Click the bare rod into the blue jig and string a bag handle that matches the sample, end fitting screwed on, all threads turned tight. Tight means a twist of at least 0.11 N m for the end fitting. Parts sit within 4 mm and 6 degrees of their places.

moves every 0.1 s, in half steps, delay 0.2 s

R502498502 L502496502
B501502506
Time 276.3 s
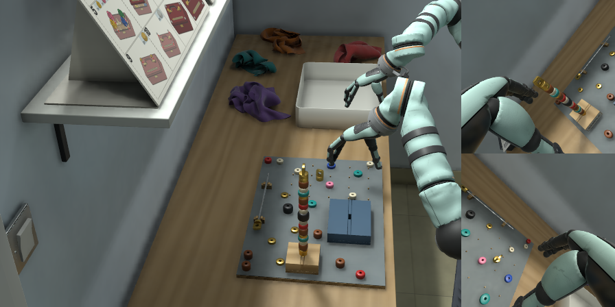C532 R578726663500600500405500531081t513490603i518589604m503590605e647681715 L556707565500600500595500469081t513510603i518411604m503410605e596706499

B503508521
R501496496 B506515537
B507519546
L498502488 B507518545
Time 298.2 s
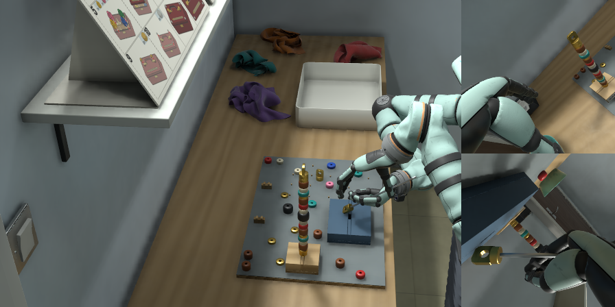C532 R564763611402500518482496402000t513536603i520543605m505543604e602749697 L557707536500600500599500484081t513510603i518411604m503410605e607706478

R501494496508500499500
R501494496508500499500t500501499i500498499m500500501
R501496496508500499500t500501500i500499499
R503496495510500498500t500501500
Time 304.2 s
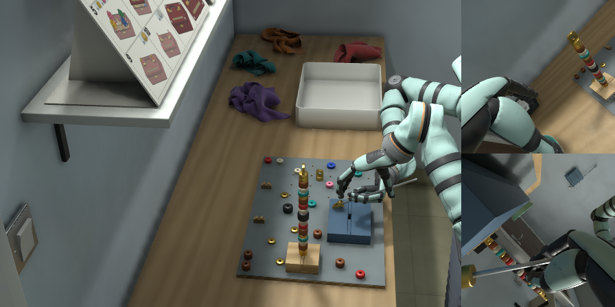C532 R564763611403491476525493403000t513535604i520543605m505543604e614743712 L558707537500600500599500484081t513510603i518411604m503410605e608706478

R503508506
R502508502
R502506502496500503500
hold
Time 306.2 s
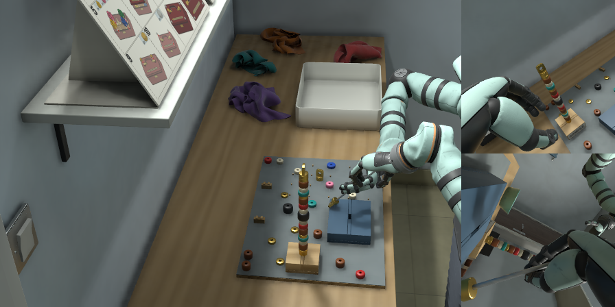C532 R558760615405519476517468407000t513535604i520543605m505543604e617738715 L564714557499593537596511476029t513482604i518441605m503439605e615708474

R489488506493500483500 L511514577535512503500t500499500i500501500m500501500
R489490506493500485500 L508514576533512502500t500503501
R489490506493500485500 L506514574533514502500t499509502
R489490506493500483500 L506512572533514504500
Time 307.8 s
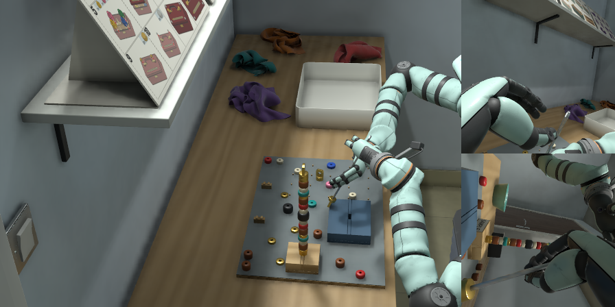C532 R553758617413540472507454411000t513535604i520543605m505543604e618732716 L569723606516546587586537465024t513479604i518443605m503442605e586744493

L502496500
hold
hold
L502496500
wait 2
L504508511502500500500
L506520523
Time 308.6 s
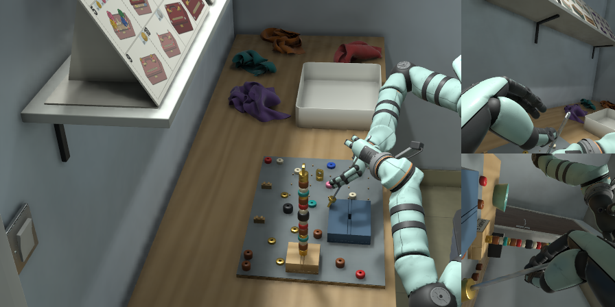C532 R553758617413540472507454411000t513535604i520543605m505543604e618732716 L568723606516546587586537465024t513479604i518443605m503442605e586744493

L506524529500498502500
L506524533
L507524535502498502500
L507522535
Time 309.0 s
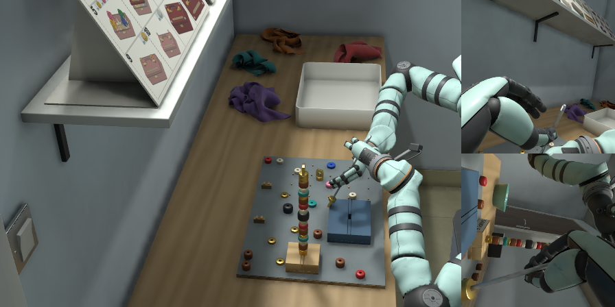C532 R553758617413540472507454411000t513535604i520543605m505543604e618732716 L569727610515545588586538466024t513479604i518443605m503442605e584749497

L505520536
L503516536
L499508529
L495502517
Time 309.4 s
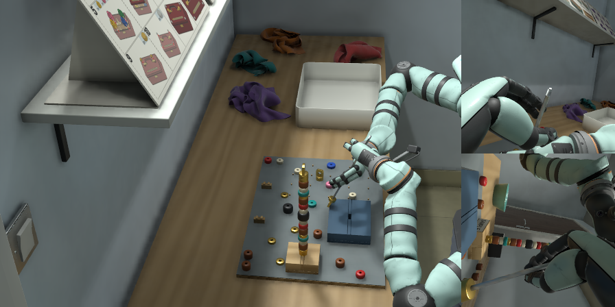C532 R553758617413540472507454411000t513535604i520543605m505543604e618732716 L570733619514544588586539467024t513479604i518443605m503442605e580758508

L494496509
L493492507
L491492506
L491492506
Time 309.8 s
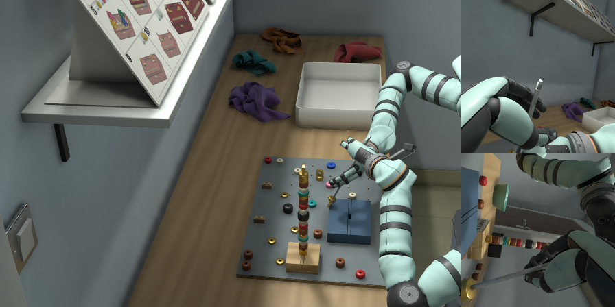C532 R553758617413540472507454411000t513535604i520543605m505543604e618732716 L568734623514545588586538467024t513479604i518443605m503442605e579759511

R504496499
R507496497 L504496499
R511496494 L507494497
R513494493 L507492497
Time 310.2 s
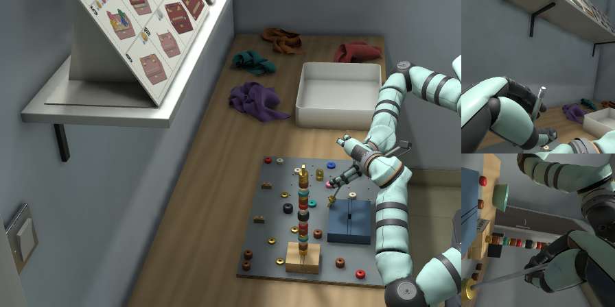C532 R553758617413540472507454412000t513535604i520543605m505543604e618732716 L566733624514545588586539467024t513479604i518443605m503442605e578758512

R513494493e496492499 L506492497
R513496495 L507492497
R513496493 L507492497
R515494493 L507492497
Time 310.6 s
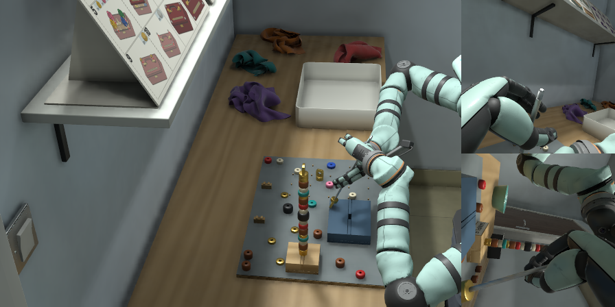C532 R555757616413540472507454412000t513535604i520543605m505543604e617731716 L567733624514545588586538467024t513479604i518443605m503442605e578758512

R513494495 L507492497
R511496496 L506494499
R507496497 L504496499
R506496497 L504496499
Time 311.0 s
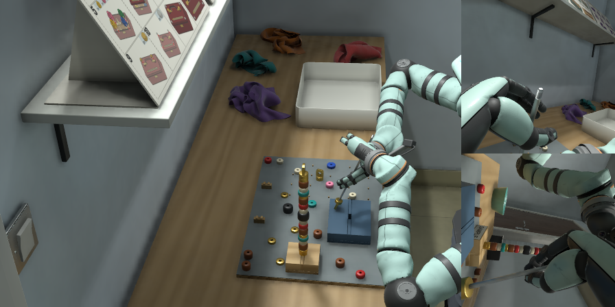C532 R558757615413540472507454412000t513535604i520543605m505543604e617730716 L568731623514545588586539467024t513479604i518443605m503442605e578757512

hold
hold
Lt500499500
hold
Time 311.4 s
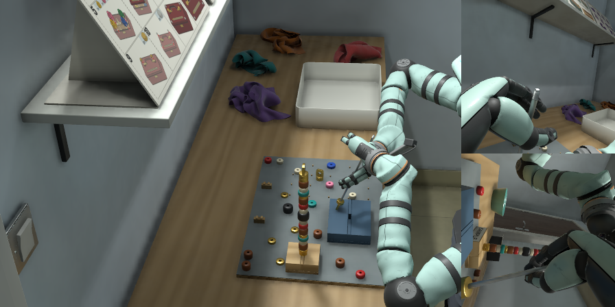C532 R558757615413540472507454412000t513535604i520543605m505543604e617730716 L569731623514545588586539467024t513479604i518443605m503442605e578757512

hold
hold
R504496497
L504496497
R504498497
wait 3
Rt500501500i500500499m500501501
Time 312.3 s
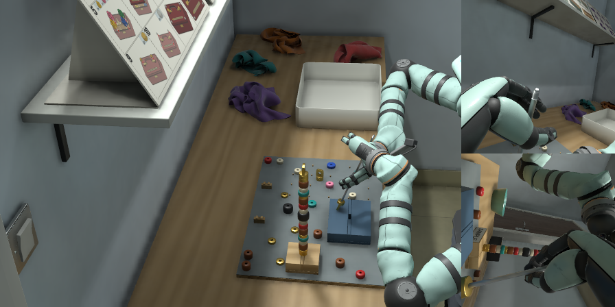C532 R558757615413540472507454412000t513535604i520543605m505543604e617730716 L569731623514545588586539467024t513479604i518443605m503442605e578757512

Rt500495500i501505500m500505501 Lt500501500
Rt500490501i501511501m500510501
Rt500489501i500512501m500511501
Ri500509500m500508500
hold
Lt500499500
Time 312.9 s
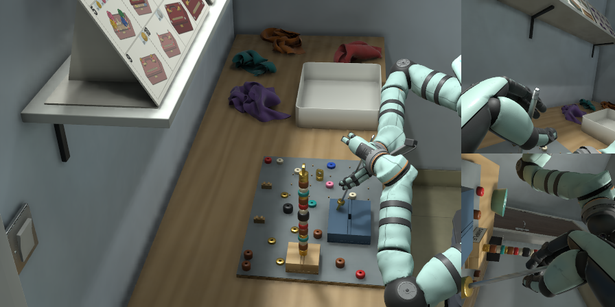C532 R558757615413540472507454412012t513527605i520551606m505552605e617730716 L569731623514545588586539467024t513479604i518443605m503442605e578757512

hold
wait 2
R502496500502502502500 L502496500
R502498500505504505500 L500496502
R502498502508508509500 L496496503500500498500
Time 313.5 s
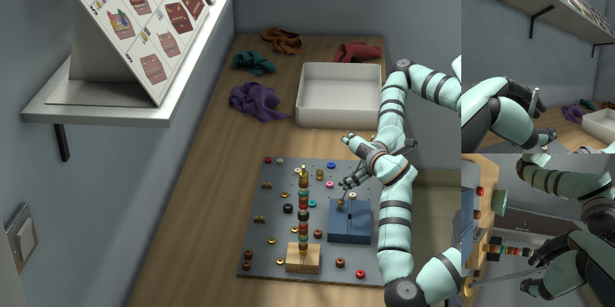C532 R558757615413540472507454412020t513524605i520556605m505556605e617730716 L569731623514545588586539467024t513479604i518443605m503442605e578757512

R502498502510510510500 L496496501497500496500
R502498502510510512500 L496496501497500496500
R502498502511512514500 L496496503499500496500
R504498501513512514500 L494494503499500496500
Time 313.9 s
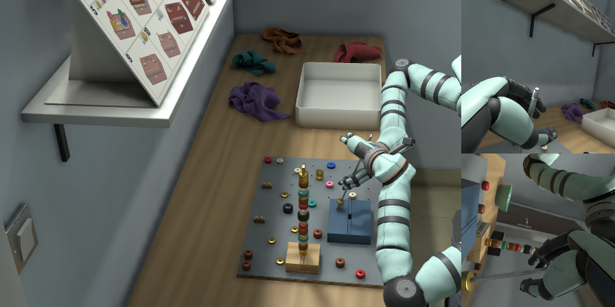C532 R558757615409536480504460408020t513524605i520556605m505556605e615729714 L568731623515545588587537467024t513479604i518443605m503442605e577755512

R504500501515512513500 L494494503497500496500
R503500504515514515500 L494496503497500496500
R503500504515514515500 L494496503499500494500
R504500501515514515500e480504481 L493494503499500494500
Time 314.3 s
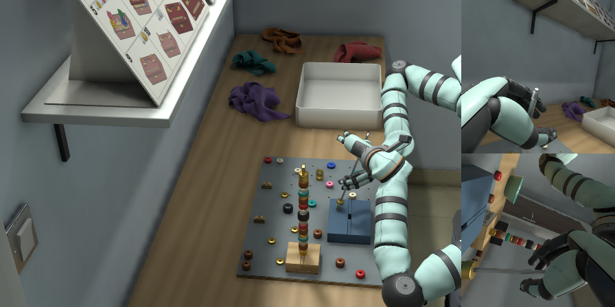C532 R558757616405528490500468405020t513524605i520556605m505556605e613730712 L566731624516546587588534466024t513479604i518443605m503442605e577754513

R504500501515514515500 L493496503497500496500
R504500501515514515500 L494496501497500496500
R504500499515514515500 L494496503499500494500
R504502499517514515500 L493496503499498494500
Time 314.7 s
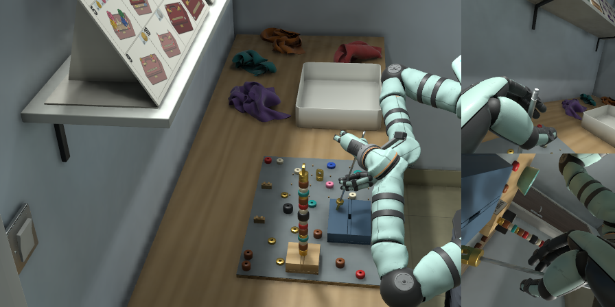C532 R559757617401517503493479402020t513524605i520556605m505556605e609731709 L564730625518546587589530465024t513479604i518443605m503442605e576752513

R504502499517514515500 L494496503497498496500
R506502499515512515500 L494496503497500496500
R506502499513512514500 L494496503499500496500
R504502499513512514500 L494496503499500496500
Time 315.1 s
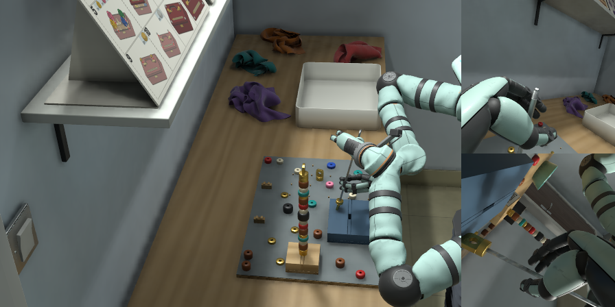C532 R559758618401503516484491402020t513524605i520556605m505556605e605737704 L562730626519547586590526466024t513479604i518443605m503442605e575750514

R502500500512510512500 L496496503497500496500
R502500500512510510500 L496496501
R504502499510508510500 L498496500500500498500
R504500497507506507500e492506489 L498498500500500498500
